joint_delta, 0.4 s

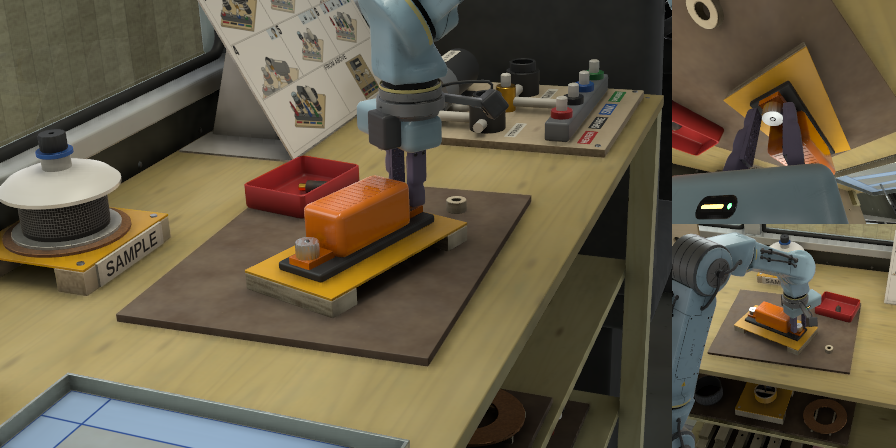R joints 22 22 -1 102 -17 65 -96, 502 -184 925, 1 0 -100, -82 58 0, 26. Torso joints 395. Camera 97 807 1331, 42 -83 -38, -90 -43 -6

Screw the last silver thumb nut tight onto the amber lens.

R580505594493456505105511
